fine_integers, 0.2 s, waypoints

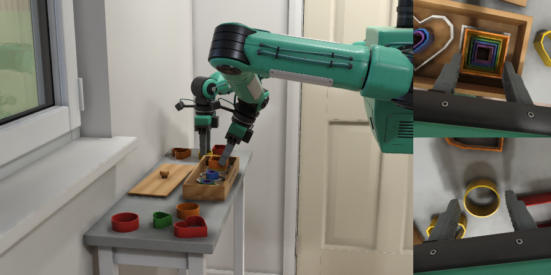R 638 -265 33, 0 0 -100, 0 -100 0, 60. L 546 -91 52, 41 0 -91, 0 -100 0, 52. Base. Camera 296 1447 484, 19 -96 -23, -98 -19 -1
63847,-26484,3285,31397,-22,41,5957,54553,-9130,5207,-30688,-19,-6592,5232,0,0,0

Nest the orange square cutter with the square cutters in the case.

63818,-26498,2859,31395,-18,40,5957,54522,-9150,4610,-30691,-27,-6595,4242,0,5,-2
